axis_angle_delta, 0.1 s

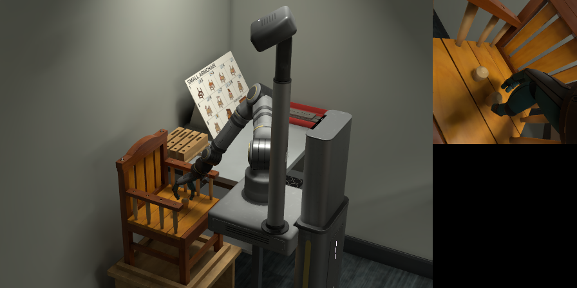R 444 -102 291, 0 0 -100, 94 34 0, 39, tips 13 15 104, 17 65 105, 3 67 105. Base. Camera -811 1866 1782, 43 -77 -47, -87 -49 0

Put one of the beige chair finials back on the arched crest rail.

position: -0.1 0.1 -1.6; rotation: -0.60 0.43 -0.67 0.1; gripper: 4.0; thumb: 0.0 -0.3 0.0; index: 0.1 0.0 0.0; middle: 0.0 -0.2 0.0
base: 0.0 0.0 0.0
